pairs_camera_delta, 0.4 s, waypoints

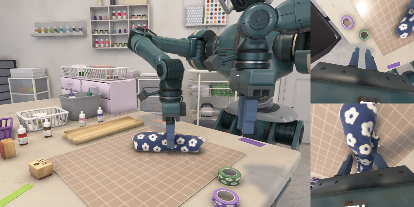R 45 109 629, 1 98 21, 3 -21 98, 56. L 193 48 445, 0 98 21, 4 -21 98, 18. Base. Camera 271, -1 -98 -21

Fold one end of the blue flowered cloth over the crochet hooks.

R: position x=-3 y=-39 z=+11 grip=-12 | L: position x=+0 y=+0 z=+0 | base forward=+0 left=+0 turn_left=+0.0
